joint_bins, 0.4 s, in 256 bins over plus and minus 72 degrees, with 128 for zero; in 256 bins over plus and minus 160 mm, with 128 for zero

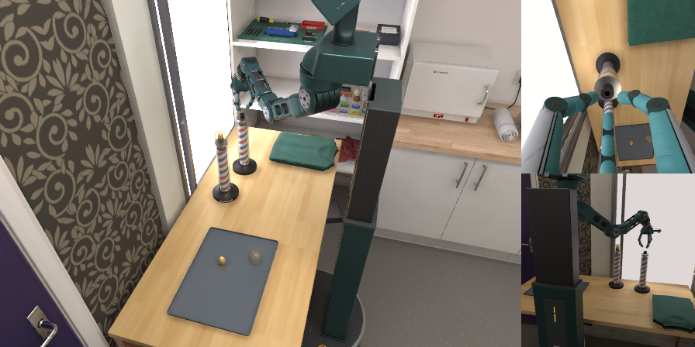R joints 47 49 70 7 -79 171, 498 -425 380, 0 0 -100, -80 59 0, 34, tips 0 -26 152, 22 12 152, -22 12 152. Torso joints 830. Base. Camera -56 1059 1271, 23 -73 -64, -96 -29 -1

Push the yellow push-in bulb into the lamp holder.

128 128 129 128 128 128 60 128 128 128 128 128 128 127 128 128 131 128 128 128
